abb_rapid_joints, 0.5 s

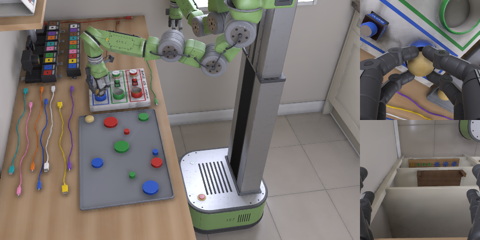R joints 73 -30 76 64 126 141 -37, 188 -543 -4, 0 0 -100, 0 100 0, 126, tips 18 -74 147, 18 74 147, -18 74 147, -18 -74 147. L joints -17 29 64 4 41 -121 4, 611 34 67, -1 0 -100, -58 81 1, 3, tips 19 10 145, 18 -9 145, -18 -14 146, -18 17 146. Torso joints 713. Base. Camera 551 1483 1157, -15 -74 -66, -98 17 3
T_ROB_R: MoveAbsJ [72.9,-30.3,75.8,63.7,125.6,140.6,-37.3], vmax, fine, tool0;
T_ROB_R: g_MoveTo 126.1;
T_ROB_R: Set_thumb [18.4,-73.8,146.7];
T_ROB_R: Set_index [18.4,73.7,146.7];
T_ROB_R: Set_middle [-18.4,73.7,146.7];
T_ROB_R: Set_ring [-18.4,-73.7,146.7];
T_ROB_L: MoveAbsJ [-17.0,29.2,63.8,4.2,41.3,-120.7,3.8], vmax, fine, tool0;
T_ROB_L: g_MoveTo 3.0;
T_ROB_L: Set_thumb [19.4,9.7,144.6];
T_ROB_L: Set_index [18.4,-9.3,144.6];
T_ROB_L: Set_middle [-18.4,-14.5,146.0];
T_ROB_L: Set_ring [-18.4,16.8,146.3];
Set_torso [712.7];
Set_base [0.0,0.0,0.0];

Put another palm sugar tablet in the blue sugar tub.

T_ROB_L: MoveAbsJ [-17.0,28.7,62.5,7.2,42.3,-122.4,4.8], vmax, fine, tool0;
T_ROB_L: g_MoveTo 33.7;
T_ROB_L: Set_thumb [18.3,27.8,146.9];
T_ROB_L: Set_index [18.4,-27.8,146.7];
T_ROB_L: Set_middle [-18.4,-27.6,146.5];
T_ROB_L: Set_ring [-18.4,27.6,146.8];
Set_base [0.0,0.1,0.0];
